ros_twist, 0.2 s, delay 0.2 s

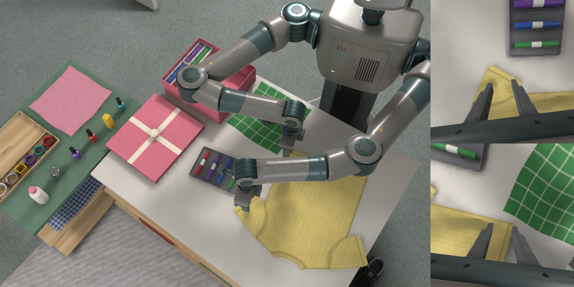R 427 -118 53, 0 0 -100, -99 -10 0, 43. L 664 -172 57, 0 1 -100, -100 -10 0, 43. Base. Camera 1136 56 1527, -38 -26 -89, -42 90 -8

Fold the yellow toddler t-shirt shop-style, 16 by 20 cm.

right_twist: {linear: {x: -0.004, y: 0.001, z: -0.021}, angular: {x: 0.01, y: -0.02, z: -0.08}}
right_gripper: {position: 0.043}
left_twist: {linear: {x: 0.010, y: -0.021, z: -0.022}, angular: {x: 0.01, y: -0.04, z: -0.11}}
left_gripper: {position: 0.043}
cmd_vel: {linear: {x: 0.000, y: 0.000}, angular: {z: 0.00}}
